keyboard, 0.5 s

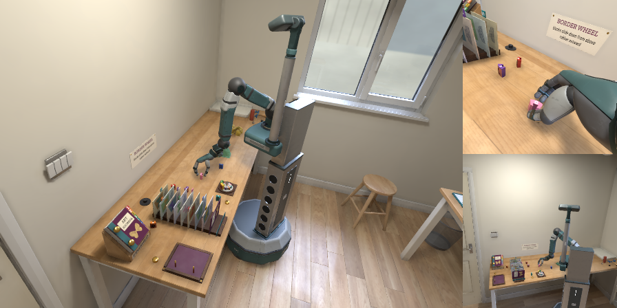R -101 934 1215, -5 90 -43, -100 -3 4, 30, tips 16 24 125, 21 69 126, 4 69 125. Base. Camera 967, 5 53 84, 100 -9 0

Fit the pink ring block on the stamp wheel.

> x22 thumb -1 11 0 index 0 -14 0 middle 0 -10 0
